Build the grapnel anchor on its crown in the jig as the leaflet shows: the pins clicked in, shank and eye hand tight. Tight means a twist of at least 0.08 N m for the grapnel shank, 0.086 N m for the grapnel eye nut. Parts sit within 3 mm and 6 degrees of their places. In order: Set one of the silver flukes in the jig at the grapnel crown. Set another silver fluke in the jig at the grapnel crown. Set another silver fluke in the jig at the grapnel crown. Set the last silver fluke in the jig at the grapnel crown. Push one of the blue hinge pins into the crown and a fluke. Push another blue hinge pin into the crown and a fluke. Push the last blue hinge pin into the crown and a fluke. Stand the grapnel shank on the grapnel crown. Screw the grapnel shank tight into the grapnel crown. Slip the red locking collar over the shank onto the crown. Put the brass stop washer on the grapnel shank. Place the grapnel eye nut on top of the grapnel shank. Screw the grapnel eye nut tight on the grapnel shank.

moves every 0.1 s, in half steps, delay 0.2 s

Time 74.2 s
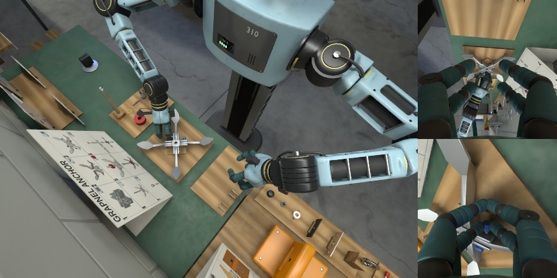C568 R457702340503587450494550587000t519495629i519505630m481510631r481488631e422620427 L524650289463589527441500420030t518523631i519477631m481476631r481523631e620601290

hold
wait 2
R506500501t500516490i500474482m500470481r500530481
Rt500505496i500488492m500484491r500517491
R503500502t500492501i500507500m500502499r500500499
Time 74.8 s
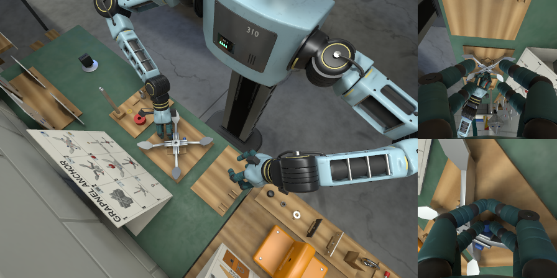C568 R458702340503587451494550587000t519495629i519505630m481510631r481488631e422621427 L525650289463589527441500420030t518523631i519477631m481476631r481523631e620601290

R501500503t500487502i500514501m500509500r500493500
R485496503i500513502m500509500r500493500
R466486506m500508501r500493501
R463452520502510497500i500504501m500503501r500497501e492458533
R470420536505524487500
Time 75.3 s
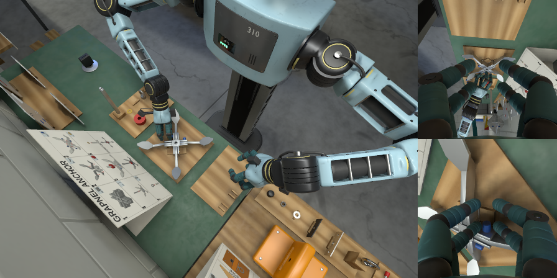C568 R457702340504587451494550587017t519483631i519516630m481517631r481483631e422621427 L525650289463589527441500420030t518523631i519477631m481476631r481523631e620601290

R481406549514558471500m500499500r500501500
R484414558524588459500
R483440580530610453500
R477468602531620451500
